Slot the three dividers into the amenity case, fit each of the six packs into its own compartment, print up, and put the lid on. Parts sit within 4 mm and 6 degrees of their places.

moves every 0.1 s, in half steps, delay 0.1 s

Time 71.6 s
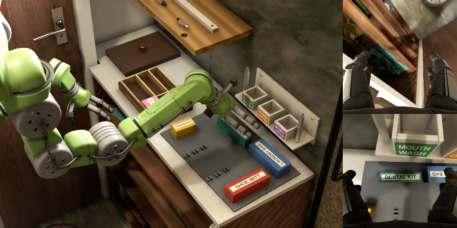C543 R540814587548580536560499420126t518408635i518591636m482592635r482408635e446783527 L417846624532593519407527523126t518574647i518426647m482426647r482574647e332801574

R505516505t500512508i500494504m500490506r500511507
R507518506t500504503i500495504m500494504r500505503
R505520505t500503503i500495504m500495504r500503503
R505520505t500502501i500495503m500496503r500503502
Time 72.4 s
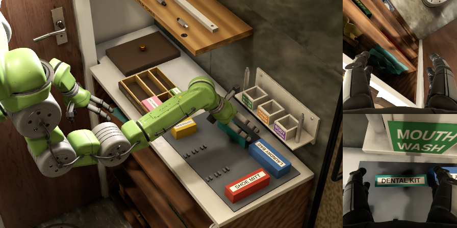C543 R542822589548580536560500420126t518420643i518579643m482579644r482420643e447785527 L417846624532593519407527523126t518574647i518426647m482426647r482574647e332800574

R498514498t500502501i500496502m500495503r500506503
R498508500t500498499i500505498m500504498r500496498
R498504498t500503503i500498502m500497502r500502502
R500502498t500505503i500497502m500501500r500498499
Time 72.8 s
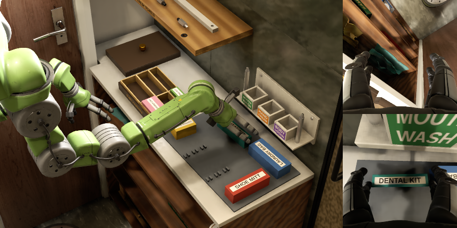C543 R542825589548580537560500420126t518421644i518577645m482577645r482423644e446786527 L417846624532593519407527523126t518574647i518426647m482426647r482574647e332800574

Rm500501499
R500498498t500504501i500496501m500496501r500505501
R498496498t500508502i500490503m500488504r500512504
R498490498t500510503i500486504m500484506r500516506
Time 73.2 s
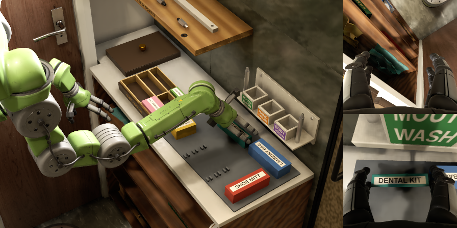C543 R542825589548580537560500420126t518427647i518573647m482576645r482424645e447786527 L417846624532593519407527523126t518574647i518426647m482426647r482574647e332801574

R498484498t500498499i500502499m500497501r500503502
R498482498m500498501r500503502
R498486500t500494498
Ri500504499r500505502
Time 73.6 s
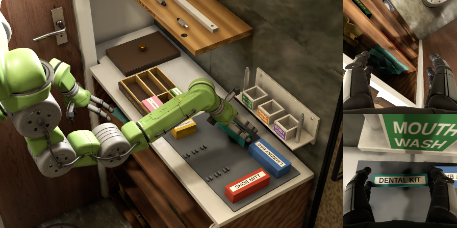C543 R542823589548580537560500420126t518428647i518571647m482575646r482424645e447785527 L417846624532593519407527523126t518574647i518426647m482426647r482574647e332800574

Rm500496502r500505502
Rr500505502
Rm500495502r500506502
Rm500494502
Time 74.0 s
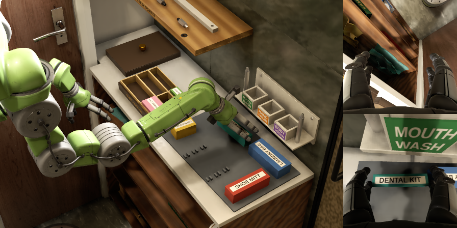C543 R542822589548580537560500420126t518427647i518573647m482576646r482425646e447785527 L417846624532593519407527523126t518574647i518426647m482426647r482574647e332800574

R495492495
R487482491m500493503r500506503
R477462491m500493503r500507503
R466444497m500492503
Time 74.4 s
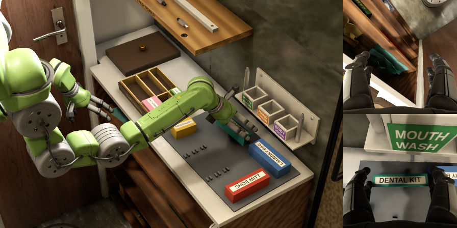C543 R540818588548580537560500420126t518427647i518573647m482575646r482425646e445785526 L417846624532593519407527523126t518574647i518426647m482426647r482574647e332801574

R460438518500502498500r500508503
R453448541503502496500
R450466563503502495500m500492503r500509503
R448480577503502495500m500491503
